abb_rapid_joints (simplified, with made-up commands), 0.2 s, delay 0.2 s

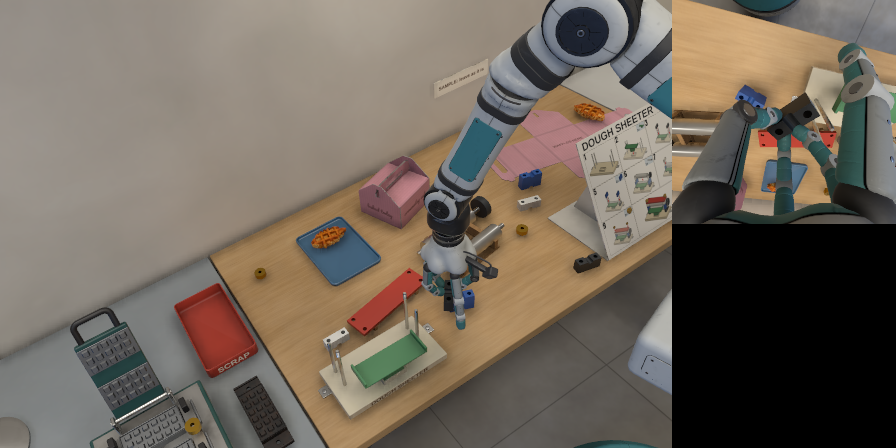R joints -10 51 107 0 22 -23, 542 86 913, 0 0 -100, 83 56 0, 17, tips 0 -17 145, 89 -29 145, 9 13 146, -9 13 146, -89 -29 145. Torso joints 866. Base. Camera 85 706 1846, 57 -45 -69, -71 -70 -13
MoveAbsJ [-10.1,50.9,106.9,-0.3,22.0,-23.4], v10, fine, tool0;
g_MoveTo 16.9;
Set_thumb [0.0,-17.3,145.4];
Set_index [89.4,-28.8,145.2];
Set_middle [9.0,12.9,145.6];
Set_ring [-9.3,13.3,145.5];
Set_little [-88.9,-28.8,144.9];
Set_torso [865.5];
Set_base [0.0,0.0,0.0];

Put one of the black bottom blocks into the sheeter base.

MoveAbsJ [-13.2,50.6,101.0,-0.5,28.3,-48.1], v150, fine, tool0;
g_MoveTo 2.2;
Set_thumb [0.0,-2.2,136.3];
Set_index [89.8,-29.3,144.7];
Set_middle [3.9,0.2,137.9];
Set_ring [-5.3,2.3,139.5];
Set_little [-89.9,-28.8,144.9];
